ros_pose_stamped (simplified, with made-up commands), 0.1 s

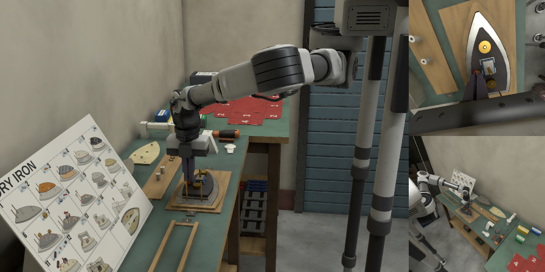R 620 94 853, 1 0 -100, -100 0 -1, 3. Base. Camera 361 1178 1399, 18 -92 -36, -98 -18 -3
pose: {position: {x: 0.6199, y: 0.0941, z: 0.8528}, orientation: {x: -0.708, y: 0.707, z: -0.002, w: 0.003}}
gripper: {position: 0.0033}
base: {forward: 0.0000, left: 0.0000, turn_left: 0.000}

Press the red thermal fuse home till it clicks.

pose: {position: {x: 0.6189, y: 0.0942, z: 0.8409}, orientation: {x: -0.708, y: 0.706, z: 0.000, w: 0.000}}
gripper: {position: 0.0065}
